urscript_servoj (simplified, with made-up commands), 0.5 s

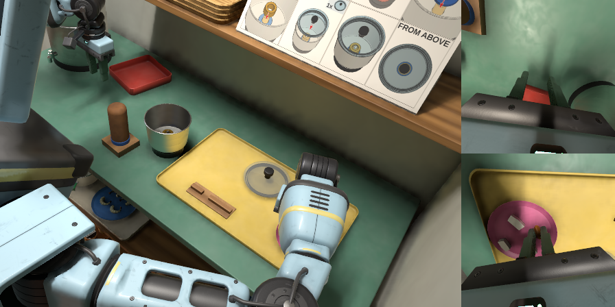R joints 121 66 -85 92 87 -90 8, 543 -438 762, 1 0 -100, -31 95 -1, 12. L joints 136 49 -91 101 -83 95 -127, 539 257 847, 0 0 -100, 0 100 0, 40. Torso joints 248. Base. Camera 9 -576 1505, 59 38 -71, 63 -77 12
right: servoj([2.1055, 1.1556, -1.4777, 1.6113, 1.5223, -1.5666, 0.1417])
right: rq_move(228)
left: servoj([2.3753, 0.8472, -1.5851, 1.7640, -1.4430, 1.6608, -2.2212])
left: rq_move(163)
set_torso([0.248])
set_base([0.000, 0.000, 0.0000])

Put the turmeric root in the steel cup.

right: servoj([2.1443, 1.1394, -1.4451, 1.6416, 1.5415, -1.6365, 0.1868])
right: rq_move(233)
